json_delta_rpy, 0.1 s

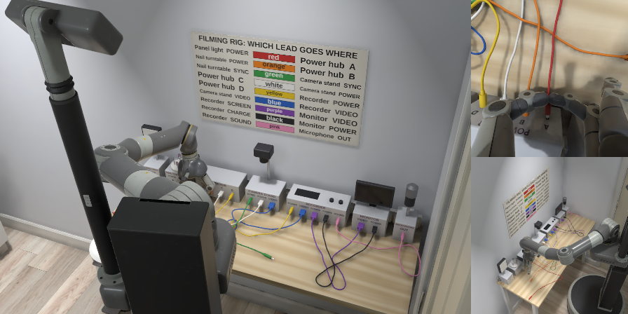R 637 146 39, -7 -8 -99, 13 99 -9, 0, tips 0 -13 158, 30 106 172, 0 8 160, -30 94 177. Base. Camera -809 -318 1312, 79 17 -59, 16 -99 -6

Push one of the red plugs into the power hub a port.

{"arm": {"position": {"x": 1.6, "y": -0.5, "z": -1.1}}}
